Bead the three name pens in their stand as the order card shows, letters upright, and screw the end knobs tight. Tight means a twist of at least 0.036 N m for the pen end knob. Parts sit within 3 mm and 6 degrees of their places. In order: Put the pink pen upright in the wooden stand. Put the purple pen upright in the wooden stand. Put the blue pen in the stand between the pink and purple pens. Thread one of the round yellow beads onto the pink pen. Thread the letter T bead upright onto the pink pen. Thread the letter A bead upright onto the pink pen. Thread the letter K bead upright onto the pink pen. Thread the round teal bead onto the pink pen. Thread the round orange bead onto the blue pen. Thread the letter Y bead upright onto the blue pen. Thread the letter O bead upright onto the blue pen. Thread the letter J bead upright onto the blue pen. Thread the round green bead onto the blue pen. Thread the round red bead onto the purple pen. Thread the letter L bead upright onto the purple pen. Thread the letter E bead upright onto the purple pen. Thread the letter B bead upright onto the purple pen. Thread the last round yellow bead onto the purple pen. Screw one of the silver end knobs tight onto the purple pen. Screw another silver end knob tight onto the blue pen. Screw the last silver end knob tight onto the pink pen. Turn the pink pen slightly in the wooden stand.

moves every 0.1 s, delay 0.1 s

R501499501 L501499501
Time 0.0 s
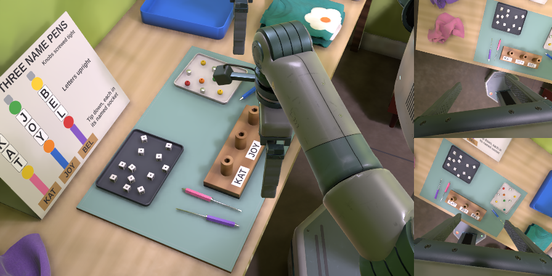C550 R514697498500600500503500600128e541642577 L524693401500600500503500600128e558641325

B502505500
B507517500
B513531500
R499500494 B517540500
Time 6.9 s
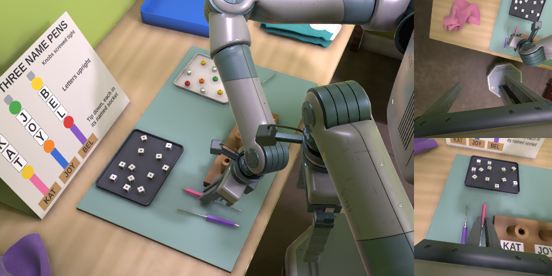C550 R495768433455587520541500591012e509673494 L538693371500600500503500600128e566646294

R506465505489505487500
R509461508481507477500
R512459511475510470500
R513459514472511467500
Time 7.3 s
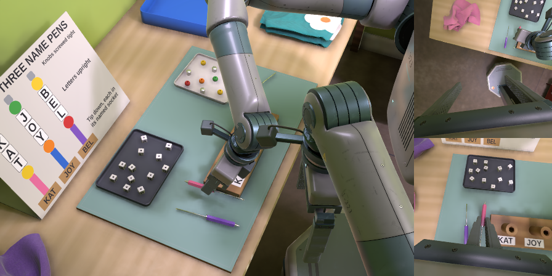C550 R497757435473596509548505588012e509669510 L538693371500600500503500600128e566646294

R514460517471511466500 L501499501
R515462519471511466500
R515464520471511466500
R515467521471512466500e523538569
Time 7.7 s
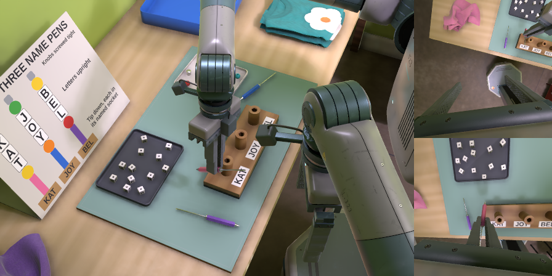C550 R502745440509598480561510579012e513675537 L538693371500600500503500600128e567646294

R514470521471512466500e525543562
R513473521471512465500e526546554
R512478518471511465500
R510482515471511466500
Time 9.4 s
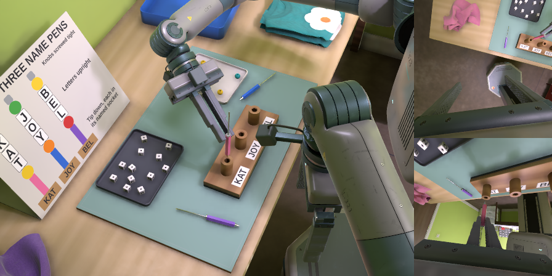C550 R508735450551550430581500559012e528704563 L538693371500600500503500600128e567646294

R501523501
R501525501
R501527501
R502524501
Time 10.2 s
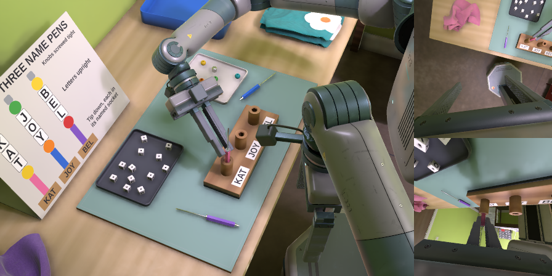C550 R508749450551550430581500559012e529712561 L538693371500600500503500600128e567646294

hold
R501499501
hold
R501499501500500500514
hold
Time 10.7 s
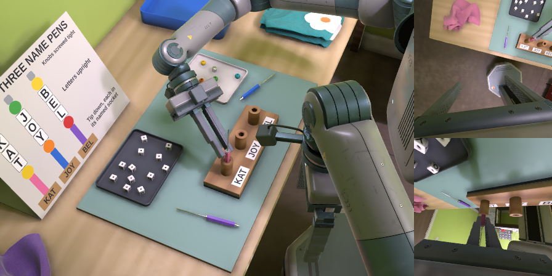C550 R508750450551550430581500559025e529712562 L538693371500600500503500600128e567646294

hold
hold
R500498502
R496491508
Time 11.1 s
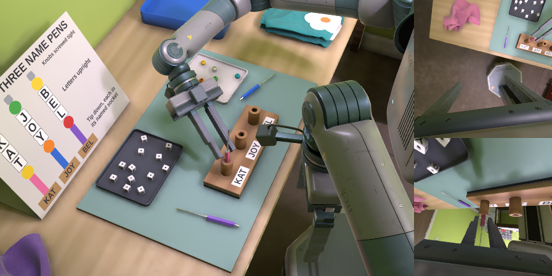C550 R508750450551550430581500559026e529712562 L538693371500600500503500600128e567646294

R491482515500500501497e499488504
R489470517501497502500e494478501
R489459514502493503500
R489446504503487504500
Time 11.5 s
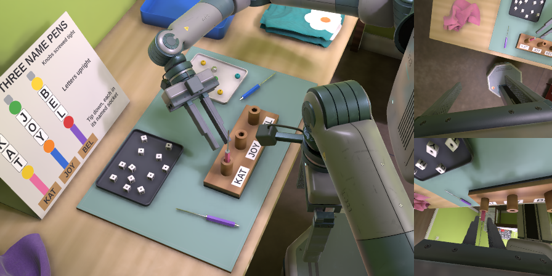C550 R504742454552551431580501560023e528706562 L538693371500600500503500600128e567646294

R488438491505482506500
R489445469506477508500
R491462450507474509500e454461411
R494491436507473509500e459475398
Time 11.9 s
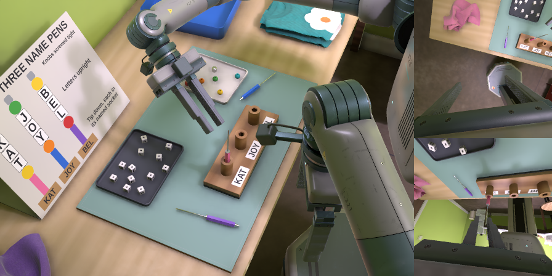C550 R500725448561559447564502576023e517694546 L538693371500600500503500600128e567646294

R496516431507475508500e468487394
R499540436506477508500e478501399
R500556444505479507500
R501569457504483507500
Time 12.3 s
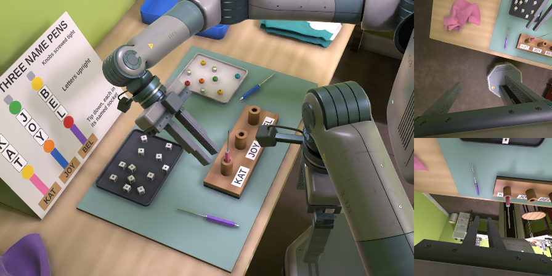C550 R499734427567567468542501591023e508691514 L538693371500600500503500600128e567646294

R502576468503487506500
R502569481502492504500
R502556490
R501535496
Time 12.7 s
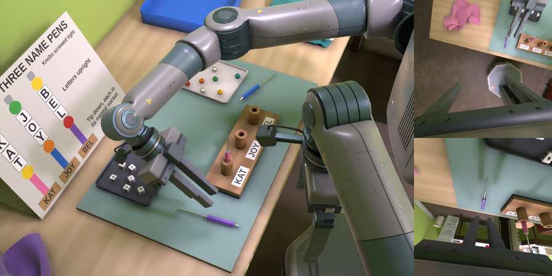C550 R499755419568570478531500595023e509701498 L538693371500600500503500600128e566646294

R501519499
hold
hold
hold
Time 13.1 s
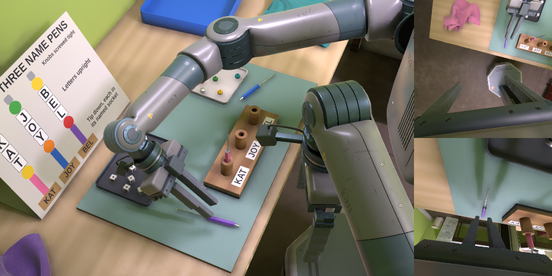C550 R499760418567571478530500595023e510703497 L538693371500600500503500600128e567646294

hold
R501508501
R500517501
R501521501
R501519501
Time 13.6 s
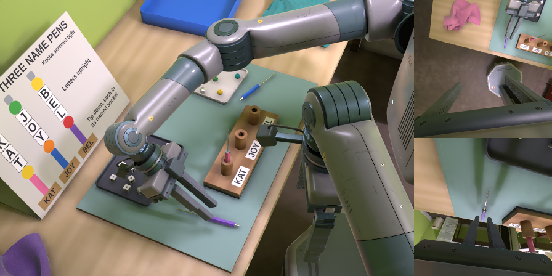C550 R499764418568571478531500595023e510706496 L538693371500600500503500600128e567646294

R501513501
R501508501
R501504501
hold
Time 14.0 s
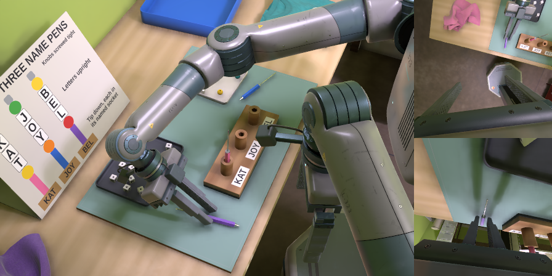C550 R499768418568570478531500595023e511708495 L538693371500600500503500600128e567646294

hold
R501499500500499501486
hold
hold
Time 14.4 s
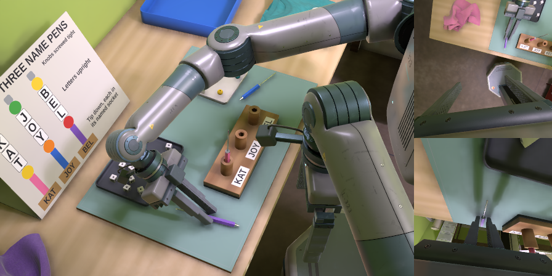C550 R499768418567571479530500595012e511708495 L538693371500600500503500600128e567646294

R501499501500500500500
hold
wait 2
R502485501
R502468502501501500500
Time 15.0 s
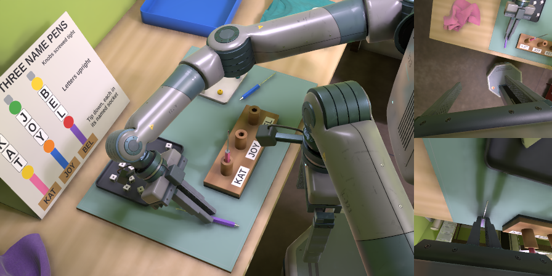C550 R499768418567571479530500595012e511707495 L538693371500600500503500600128e567646294

R503445506506506499500e493467513
R504429511513513499500e491453520
R506420518521521498500
R509420524528528497500
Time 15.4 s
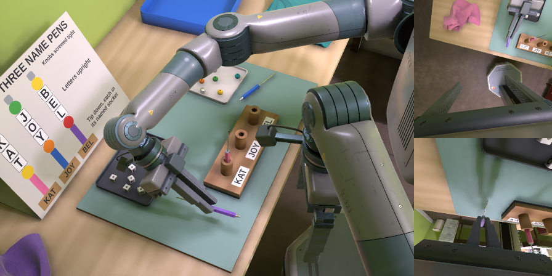C550 R499752420566572479537492592012e508695501 L538693371500600500503500600128e566646294

R512426531532532496500
R514433536534534495500
R516442541535535495500
R517449545535535495500e509444534
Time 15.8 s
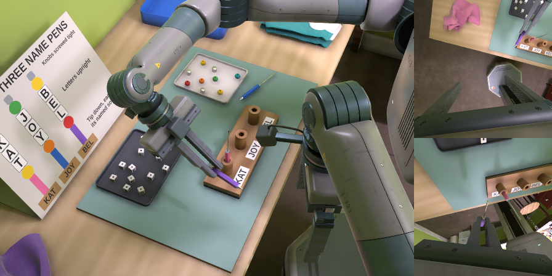C550 R502729429562577483564463567012e508676513 L538693371500600500503500600128e567646294

R519457549535535495500e512446535
R520464552535535495500
R521471555535535495500
R521478556535535495500
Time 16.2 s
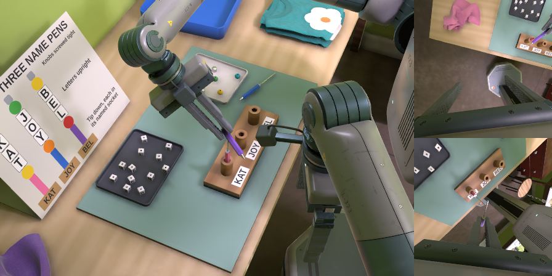C550 R508716444560580490580443520012e513659526 L538693371500600500503500600128e567646294

R521485557535534496500
R521491556535534496500e520467530
R521498555536534496500e520470527
R521504554536535496500e519474525
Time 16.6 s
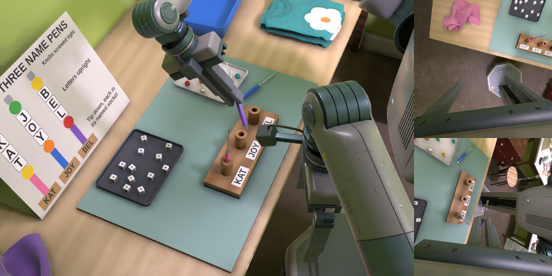C550 R514711461560580497575442468012e519648536 L538693371500600500503500600128e567646294

R521510551535535496500e517479522
R520515548535535496500e514483518
R518521544535534496500e511488513
R517526540535534495500e507492507
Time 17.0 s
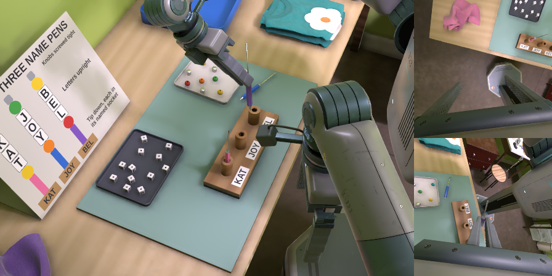C550 R520715477564577504551461423012e524642543 L538693371500600500503500600128e567646294

R514533534535533496500
R512538529532531496500e497510503
R510540521523522498500e493523507
R507539514513513499500
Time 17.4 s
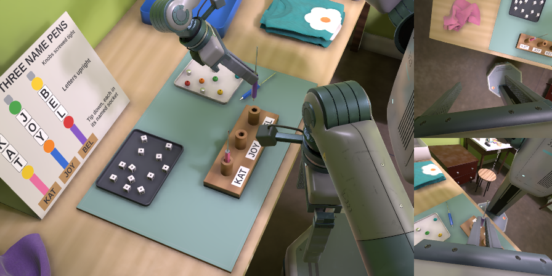C550 R524725488569572507518492402012e525643545 L538693371500600500503500600128e567646294

R504529508
R502517504
hold
hold
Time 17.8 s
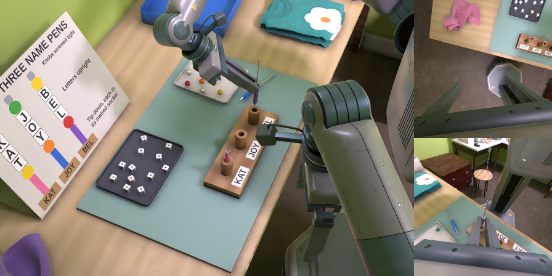C550 R525734490570571507510500401012e523648547 L538693371500600500503500600128e567646294

hold
hold
R501507500
R502515500e495517502
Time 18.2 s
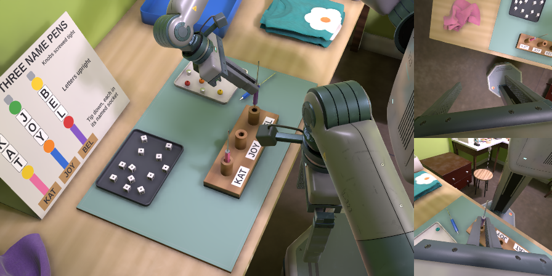C550 R525735490570571507510500401012e523649547 L538693371500600500503500600128e567646294

R502521500e494525505
R501522501e494526505
R501525501500501500500e493526502
R501527501e493522499
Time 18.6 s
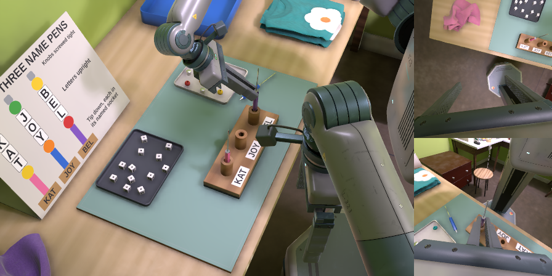C550 R525742490570571507510500401012e521656548 L538693371500600500503500600128e567646294

R501524500
R501519500
R501511501500500501500
R501505501
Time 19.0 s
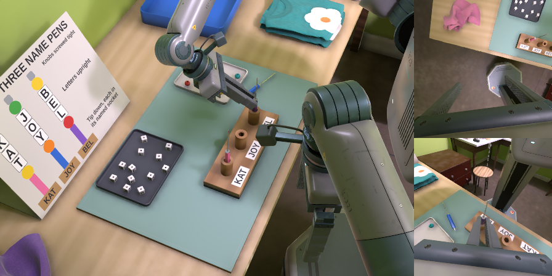C550 R525748490571570507510500400012e520660548 L538693371500600500503500600128e567646294

hold
hold
hold
R501501501500500500514
hold
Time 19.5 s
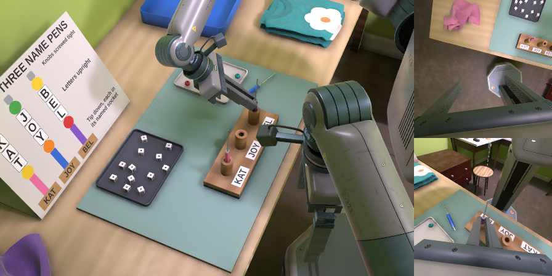C550 R525748490571571507510500400012e520660548 L538693371500600500503500600128e567646294

hold
R501500501500500501500
R500497500
R494489500
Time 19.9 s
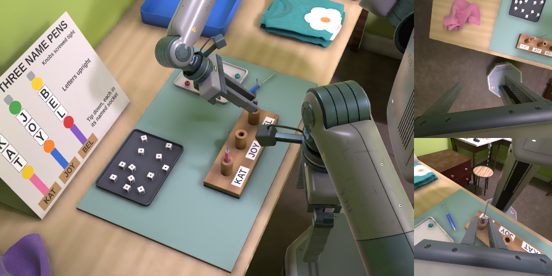C550 R525749490571571507510500400026e520661548 L538693371500600500503500600128e567646294

R487480500499499501500
R483476502497496507497
R484478506494491514500
R490485517490485523500
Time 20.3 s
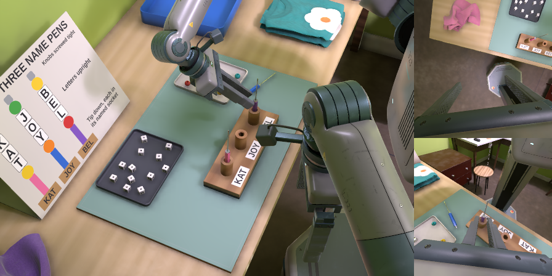C550 R521744490568573507512499401023e521656548 L538693371500600500503500600128e567646294

R496493529486480529500
R504503542484478534500
R511513551483477535500e566494582
R517522555483477535500
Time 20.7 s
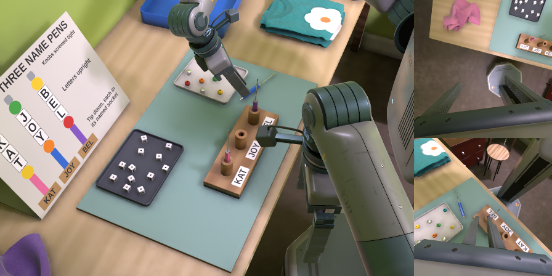C550 R520742499541591507533492406023e535650567 L538693371500600500503500600128e567646294

R520528554484477534500e587521588
R520531548485479533500e592534581
R518531541485480531500e596546572
R516530532487482528500e593554560
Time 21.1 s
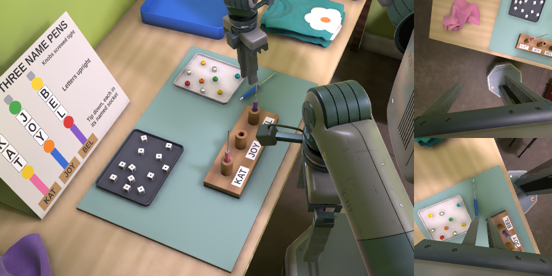C550 R525751516504600494558493419023e563658594 L538693371500600500503500600128e567647294

R513528524490486521500e577554543
R510524516494490515500e556545527
R505516509497495508500e532531514
hold
